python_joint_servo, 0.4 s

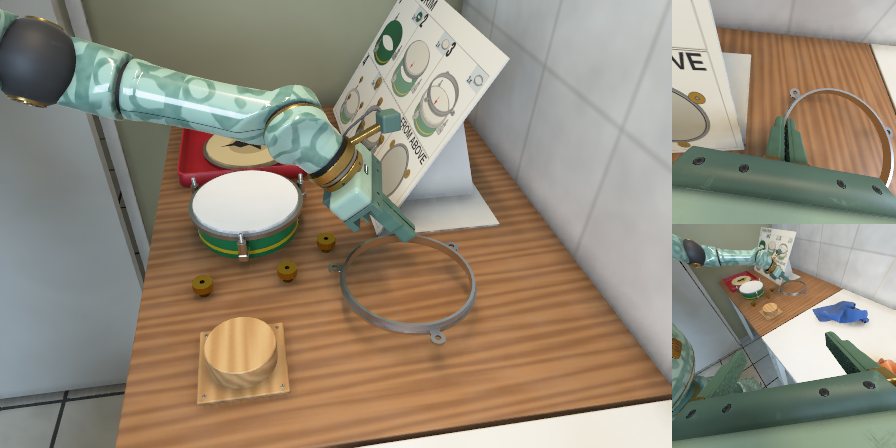R joints -3 49 7 136 -110 74 -63, 361 -187 276, 35 81 -47, 94 -34 11, 110. L joints 44 38 -40 56 -144 42 -6, 653 416 58, 68 -1 -73, -3 -100 -2, 3. Torso joints 389. Base. Camera 570 -143 504, -1 79 -62, 100 2 0
right.servo_j([-0.054, 0.849, 0.116, 2.368, -1.918, 1.298, -1.096])
right.gripper.move(0.110)
left.servo_j([0.765, 0.656, -0.691, 0.979, -2.515, 0.734, -0.103])
left.gripper.move(0.003)
torso.move(0.389)
base.move(0.000, 0.000, 0.000)

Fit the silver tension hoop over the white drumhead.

left.servo_j([0.800, 0.754, -0.704, 1.163, -2.557, 0.893, -0.048])
left.gripper.move(0.000)
